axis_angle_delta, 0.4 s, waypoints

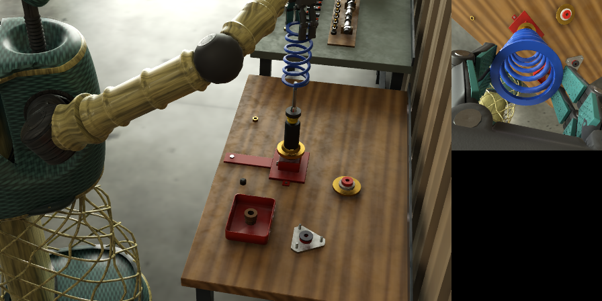R 797 3 529, 0 0 -100, 15 -99 0, 83. Base. Camera 280 -1698 1490, 13 77 -63, 98 -17 0

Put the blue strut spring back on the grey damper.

position: -0.3 -0.1 -15.5; gripper: 7.0
base: 0.0 0.0 0.0
